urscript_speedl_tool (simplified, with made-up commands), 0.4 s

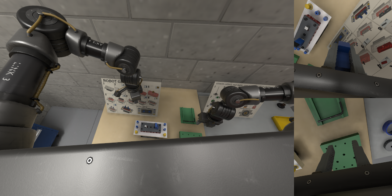R 356 643 188, 0 100 0, 99 0 -16, 40. L -71 531 304, -1 100 1, -32 -1 95, 24. Base. Camera 795, 0 86 51, 100 0 0

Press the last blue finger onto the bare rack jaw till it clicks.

right: speedl(in_tool([0.000, 0.000, 0.000, 0.00, 0.00, 0.00]), a=5)
right: rq_move(163)
left: speedl(in_tool([-0.042, -0.203, 0.115, 0.00, -0.01, 0.61]), a=5)
left: rq_move(255)
set_base([0.000, 0.000, 0.000])
